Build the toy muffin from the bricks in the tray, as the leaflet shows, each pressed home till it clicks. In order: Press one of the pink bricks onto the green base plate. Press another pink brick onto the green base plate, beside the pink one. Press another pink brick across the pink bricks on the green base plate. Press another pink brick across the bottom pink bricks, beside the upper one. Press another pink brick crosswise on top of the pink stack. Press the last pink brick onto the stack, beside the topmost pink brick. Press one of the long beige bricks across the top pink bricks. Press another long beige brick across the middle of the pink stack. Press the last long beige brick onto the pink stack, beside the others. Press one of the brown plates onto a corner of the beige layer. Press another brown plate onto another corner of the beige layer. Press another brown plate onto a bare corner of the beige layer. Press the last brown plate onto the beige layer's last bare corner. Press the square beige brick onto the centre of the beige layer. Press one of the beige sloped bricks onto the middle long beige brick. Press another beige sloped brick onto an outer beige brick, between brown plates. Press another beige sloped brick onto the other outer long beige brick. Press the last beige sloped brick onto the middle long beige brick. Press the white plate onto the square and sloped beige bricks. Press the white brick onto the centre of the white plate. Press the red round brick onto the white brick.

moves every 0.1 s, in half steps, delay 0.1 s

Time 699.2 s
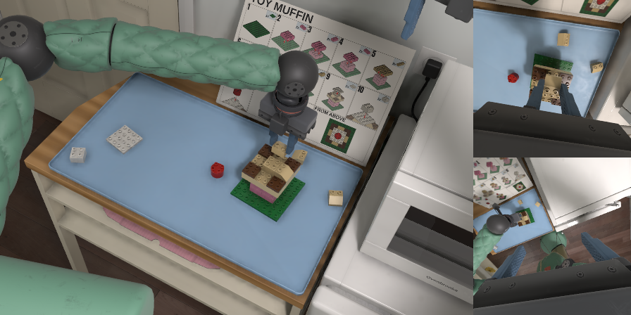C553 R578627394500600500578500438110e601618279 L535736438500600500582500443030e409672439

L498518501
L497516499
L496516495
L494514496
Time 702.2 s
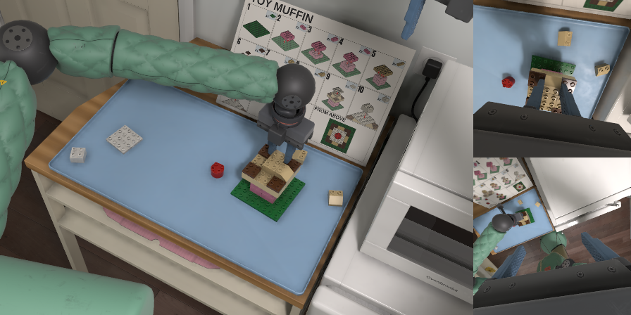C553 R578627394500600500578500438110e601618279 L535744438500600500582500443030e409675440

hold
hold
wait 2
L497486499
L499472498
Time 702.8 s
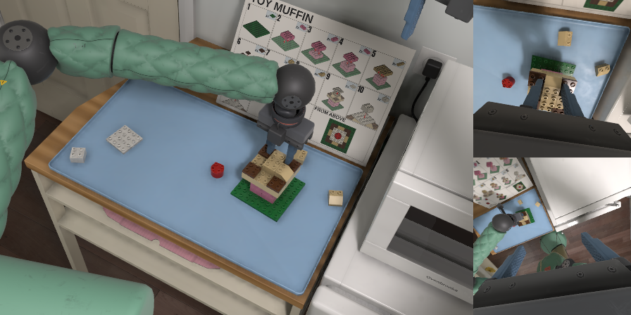C553 R578627394500600500578500438110e601618279 L535744438500600500582500443037e409675440

L501450497500506500500
L502430495500512500500e514482491
L508404493500524500500e518470485
L516388492500538500500e526468483
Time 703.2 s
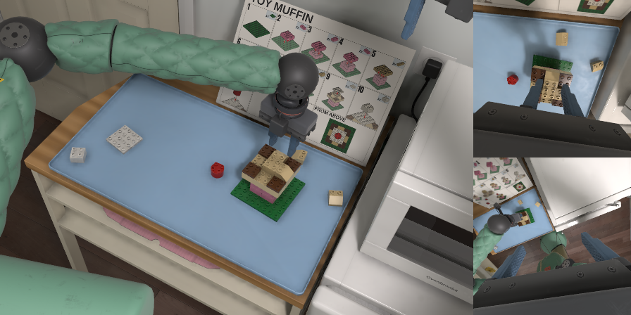C553 R578627394500600500578500438110e601618279 L536735438500600500579500439037e409672439

L523382488500554500500e535474484
L527388486500564500500e543482485
L531408487500574500500e547494488
L537426485500586500500e558506490
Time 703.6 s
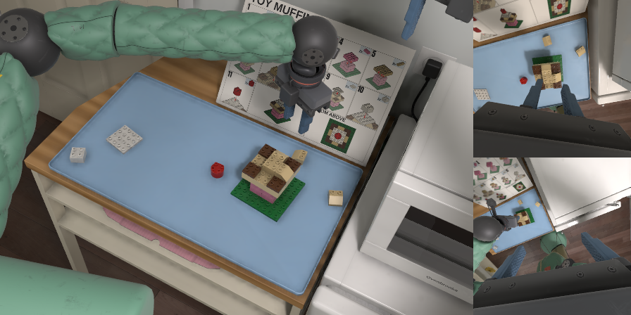C553 R578627394500600500578500438110e601618279 L541711436500600500552500415037e414664435

L538452482502588499500e557516495
L540472480502590499500e558524497
L538488482500588500500e556530497
L538496482500590500500e558532497
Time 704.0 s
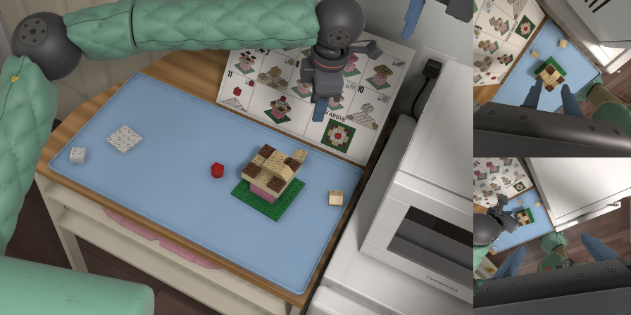C553 R578627394500600500578500438110e601618279 L550700432500600500482500402037e427667433

L536498483500588500500e554532496
L538498480500590500500e555532493
L540498482500590500500e558530490
L536496483501588497500e551520488
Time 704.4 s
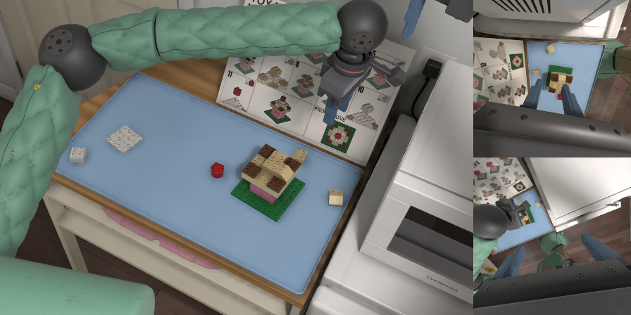C553 R578627394500600500578500438110e600618279 L558700429500600499431499428037e435671432

L534498482501582497500e542494481
L529498486502570499500e538490480
L523496488500558500500e538506487
L518496491500546500500e535518492
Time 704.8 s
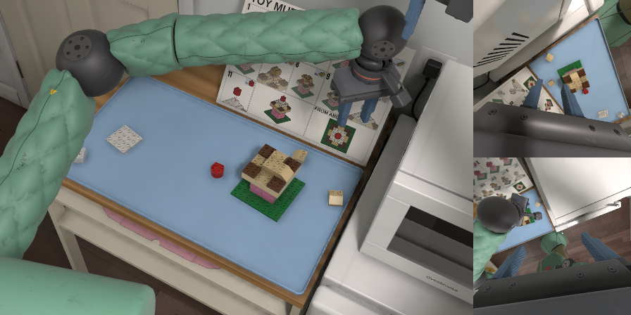C553 R578627394500600500578500438110e600618279 L566700426500600500402500479037e442670429

L511498494500530500500e525514493
L504496494500518500500
L499496496
L499496496
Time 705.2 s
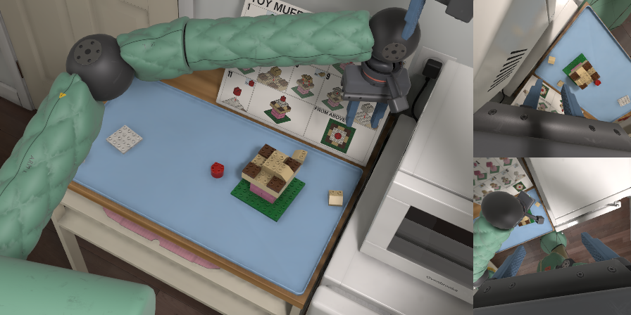C553 R578627394500600500578500438110e600618279 L569700425499600500400500504037e446671428

hold
hold
hold
hold
hold
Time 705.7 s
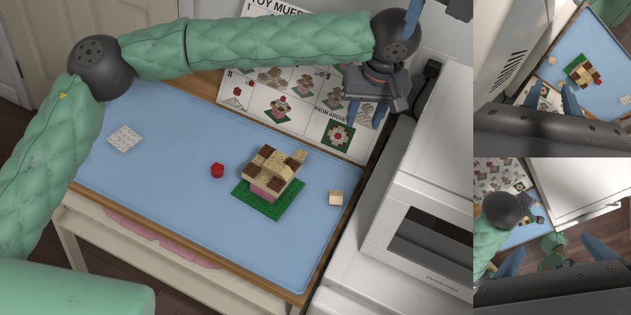C553 R578627394500600500578500438110e600618279 L570700425500600500400500505037e446672428

L497504499501500497504
L497514499
L497530499
L497546499
L497564499e507540513
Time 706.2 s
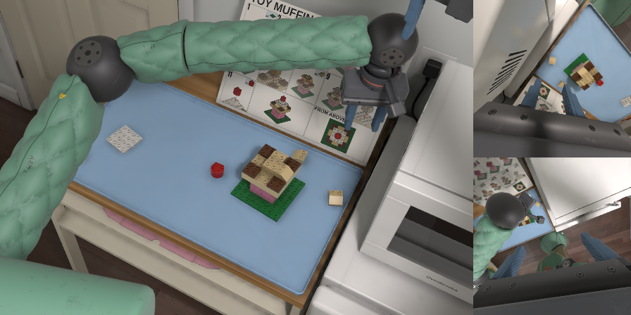C553 R578627394500600500578500438110e600618279 L570703425500600500400500505041e445674429

L497580499e503544514
L497596499e503552516
L497606497e504562518
L497612499500502500500e506568517
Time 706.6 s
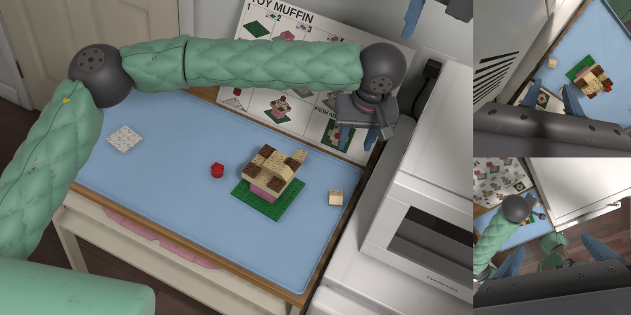C553 R578627394500600500578500438110e600618279 L570721425501600500400501505041e444682433

L497608499e507568514
L497598499e506562511
L496588499e507554508
L497572499e510548505
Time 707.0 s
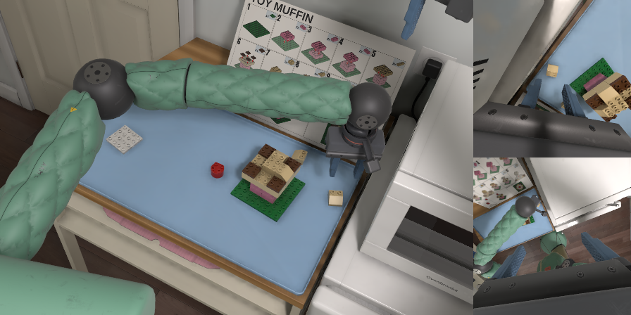C553 R578627394500600500578500438110e600618279 L569744425500600500400500506041e443694436

L497554499e510540503
L497536499e511528500
L497520499
L497508499
